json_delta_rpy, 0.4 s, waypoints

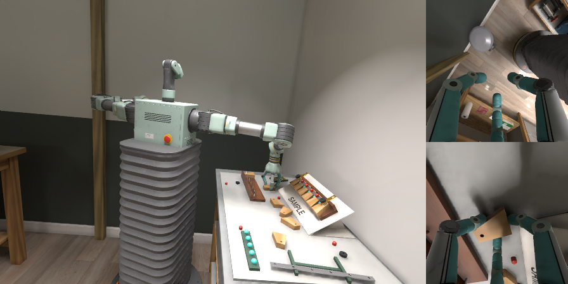R 320 -550 31, 0 -1 -100, -40 -91 1, 43, tips 0 -30 146, 25 15 146, -25 15 146. L 354 384 198, 0 0 -100, 0 -100 0, 44, tips 0 30 147, 25 -15 146, -26 -15 147. Base. Camera -1035 -611 547, 93 31 -21, 33 -94 9

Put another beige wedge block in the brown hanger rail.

{"right": {"position": {"x": -0.4, "y": -0.5, "z": 7.6}, "grip": 0.18, "thumb": {"thumb_x": 0.0, "thumb_y": 16.4, "thumb_z": -5.9}, "index": {"index_x": -19.4, "index_y": -11.5, "index_z": -8.4}, "middle": {"middle_x": 20.3, "middle_y": -12.9, "middle_z": -9.7}}, "left": {"rotation": {"roll": 0.0, "pitch": -0.1, "yaw": 0.0}, "thumb": {"thumb_x": 0.0, "thumb_y": -0.3, "thumb_z": -0.7}, "index": {"index_x": 0.3, "index_y": -0.3, "index_z": 0.1}, "middle": {"middle_x": -0.3, "middle_y": 0.0, "middle_z": -0.1}}, "base": {"forward": -0.1, "left": 0.1, "turn_left": 0.0}}
